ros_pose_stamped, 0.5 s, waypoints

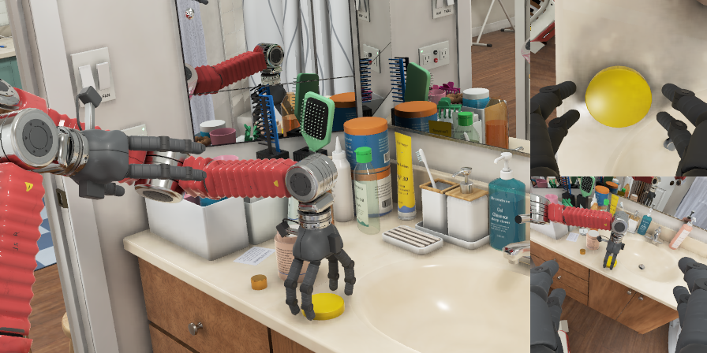R 416 -64 1210, 43 79 -44, 90 -36 24, 126, tips 18 -74 147, 18 74 147, -18 74 147, -18 -74 147. L 594 269 835, 0 0 -100, 58 81 0, 94, tips 18 55 147, 18 -55 147, -18 -55 147, -18 55 147. Camera 753 -1166 1568, -16 93 -32, 99 13 -10
right_pose: {position: {x: 0.4157, y: -0.0640, z: 1.2096}, orientation: {x: -0.667, y: -0.526, z: -0.486, w: 0.205}}
right_gripper: {position: 0.1261}
right_thumb: {thumb_x: 0.0184, thumb_y: -0.0738, thumb_z: 0.1467}
right_index: {index_x: 0.0184, index_y: 0.0736, index_z: 0.1467}
right_middle: {middle_x: -0.0184, middle_y: 0.0736, middle_z: 0.1467}
right_ring: {ring_x: -0.0184, ring_y: -0.0736, ring_z: 0.1467}
left_pose: {position: {x: 0.5940, y: 0.2687, z: 0.8351}, orientation: {x: -0.305, y: -0.952, z: -0.002, w: 0.001}}
left_gripper: {position: 0.0936}
left_thumb: {thumb_x: 0.0184, thumb_y: 0.0550, thumb_z: 0.1468}
left_index: {index_x: 0.0184, index_y: -0.0546, index_z: 0.1466}
left_middle: {middle_x: -0.0184, middle_y: -0.0546, middle_z: 0.1466}
left_ring: {ring_x: -0.0184, ring_y: 0.0546, ring_z: 0.1466}

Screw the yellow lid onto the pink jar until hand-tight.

right_pose: {position: {x: 0.4154, y: -0.0641, z: 1.2098}, orientation: {x: -0.667, y: -0.526, z: -0.487, w: 0.205}}
left_pose: {position: {x: 0.5936, y: 0.2679, z: 0.8266}, orientation: {x: -0.305, y: -0.952, z: -0.002, w: 0.000}}
left_gripper: {position: 0.0802}
left_thumb: {thumb_x: 0.0184, thumb_y: 0.0493, thumb_z: 0.1468}
left_index: {index_x: 0.0184, index_y: -0.0453, index_z: 0.1465}
left_middle: {middle_x: -0.0184, middle_y: -0.0453, middle_z: 0.1465}
left_ring: {ring_x: -0.0184, ring_y: 0.0453, ring_z: 0.1465}
